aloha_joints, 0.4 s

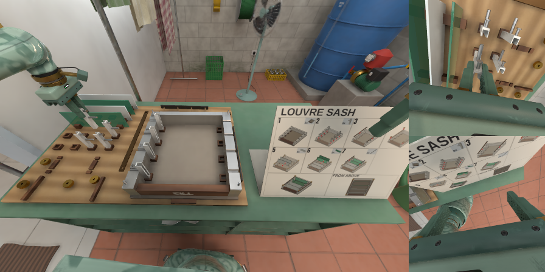R joints 158 73 -118 117 164 -134 93, 401 -363 1058, -1 -1 -100, -1 -100 1, 110. L joints 108 67 -90 76 128 -113 -38, 547 497 914, 1 0 -100, -100 -9 -1, 14. Torso joints 217. Base. Head 5 50. Camera 198 8 1245, 64 6 -77, 9 -100 0
[1.880, 1.161, -1.579, 1.333, 2.232, -1.981, -0.660, 0.12, 2.752, 1.272, -2.053, 2.041, 2.860, -2.334, 1.631, 1.00, 0.217, 0.000, 0.000, 0.000, 0.094, 0.871]

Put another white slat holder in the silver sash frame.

[2.009, 1.045, -1.600, 1.440, 2.384, -2.132, -0.350, 0.00, 2.752, 1.272, -2.053, 2.040, 2.860, -2.334, 1.630, 1.00, 0.217, 0.000, 0.000, 0.000, 0.094, 0.871]
